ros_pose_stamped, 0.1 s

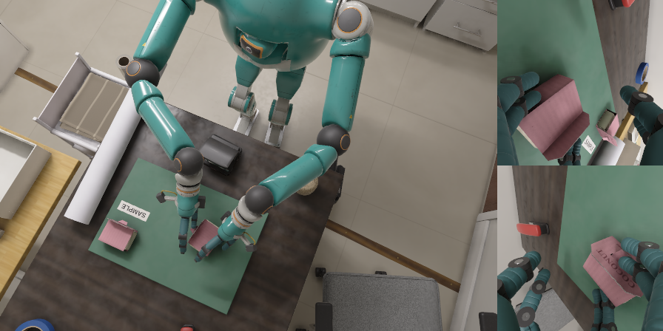R 758 -12 935, 71 14 -69, -66 -20 -72, 88, tips 0 -53 145, 12 52 147, -12 51 147. L 773 67 916, 65 -35 -68, 55 -40 73, 89, tips 0 54 146, 12 -52 146, -12 -52 147. Base. Camera 774 167 1919, -26 -8 -96, -33 94 1
right_pose: {position: {x: 0.7581, y: -0.0124, z: 0.9348}, orientation: {x: -0.730, y: 0.559, z: -0.261, w: 0.295}}
right_gripper: {position: 0.0877}
right_thumb: {thumb_x: 0.0000, thumb_y: -0.0529, thumb_z: 0.1454}
right_index: {index_x: 0.0115, index_y: 0.0522, index_z: 0.1465}
right_middle: {middle_x: -0.0115, middle_y: 0.0515, middle_z: 0.1466}
left_pose: {position: {x: 0.7727, y: 0.0672, z: 0.9161}, orientation: {x: 0.807, y: 0.432, z: 0.220, w: 0.337}}
left_gripper: {position: 0.0892}
left_thumb: {thumb_x: 0.0000, thumb_y: 0.0539, thumb_z: 0.1456}
left_index: {index_x: 0.0115, index_y: -0.0524, index_z: 0.1464}
left_middle: {middle_x: -0.0115, middle_y: -0.0525, middle_z: 0.1468}
base: {forward: 0.0000, left: 0.0000, turn_left: 0.000}

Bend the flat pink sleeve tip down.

right_pose: {position: {x: 0.7584, y: -0.0129, z: 0.9340}, orientation: {x: -0.730, y: 0.559, z: -0.261, w: 0.294}}
right_gripper: {position: 0.0882}
right_thumb: {thumb_x: 0.0000, thumb_y: -0.0531, thumb_z: 0.1454}
right_index: {index_x: 0.0115, index_y: 0.0526, index_z: 0.1463}
right_middle: {middle_x: -0.0115, middle_y: 0.0526, middle_z: 0.1465}
left_pose: {position: {x: 0.7729, y: 0.0670, z: 0.9158}, orientation: {x: 0.807, y: 0.433, z: 0.219, w: 0.337}}
left_gripper: {position: 0.0890}
left_thumb: {thumb_x: 0.0000, thumb_y: 0.0537, thumb_z: 0.1456}
left_index: {index_x: 0.0115, index_y: -0.0533, index_z: 0.1471}
left_middle: {middle_x: -0.0115, middle_y: -0.0524, middle_z: 0.1458}
base: {forward: 0.0000, left: -0.0001, turn_left: 0.000}
